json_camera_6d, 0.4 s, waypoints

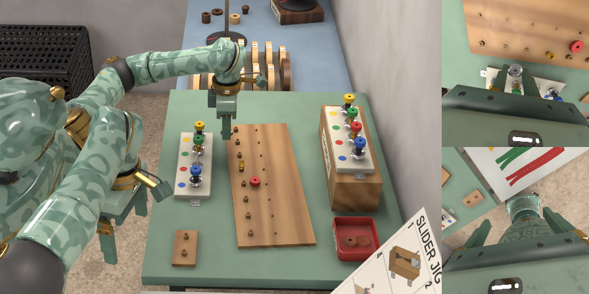R -161 146 1095, -1 79 61, -32 57 -75, 110. L 14 -42 1593, 0 79 62, -2 62 -79, 31. Base. Camera 1014, 1 -79 -61
{"right": {"position": [-0.161, 0.146, 1.095], "rotation": [0.947, 0.201, -0.250, -0.321, 0.574, -0.753], "gripper": 0.110}, "left": {"position": [0.014, -0.042, 1.593], "rotation": [1.000, 0.011, -0.013, -0.017, 0.619, -0.786], "gripper": 0.031}, "base": [0.000, 0.000, 0.000]}

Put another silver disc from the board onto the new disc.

{"right": {"position": [-0.162, 0.146, 1.095], "rotation": [0.947, 0.200, -0.251, -0.321, 0.575, -0.753], "gripper": 0.110}, "left": {"position": [-0.046, -0.015, 1.531], "rotation": [1.000, 0.016, -0.009, -0.017, 0.613, -0.790], "gripper": 0.015}, "base": [0.000, 0.000, 0.000]}
